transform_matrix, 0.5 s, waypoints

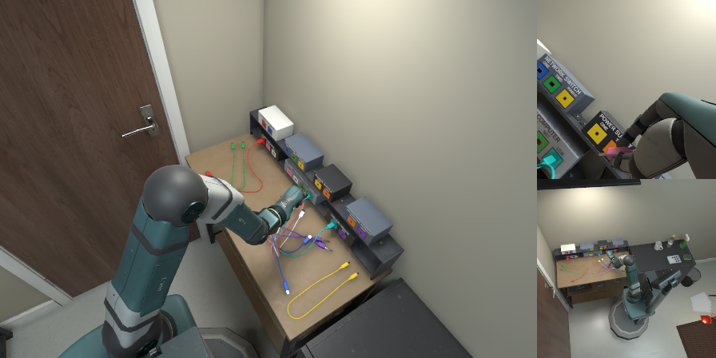R 208 -547 196, 14 -64 -76, 21 -73 65, 0, tips 14 37 124, 17 58 125, 7 45 63. Base. Camera -216 -138 977, 54 -36 -76, -52 -85 3
matrix: 0.969 0.206 0.135 0.208 0.245 -0.732 -0.636 -0.547 -0.032 0.649 -0.760 0.196; gripper: 0.000; thumb: 0.014 0.037 0.124; index: 0.017 0.058 0.125; middle: 0.007 0.045 0.063
base: 0.000 0.000 0.000

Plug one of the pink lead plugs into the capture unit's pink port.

matrix: 0.797 0.570 -0.199 0.166 0.280 -0.641 -0.715 -0.574 -0.535 0.514 -0.670 0.265; gripper: 0.001; thumb: 0.018 0.048 0.121; index: 0.017 0.049 0.122
base: 0.000 0.000 -0.001
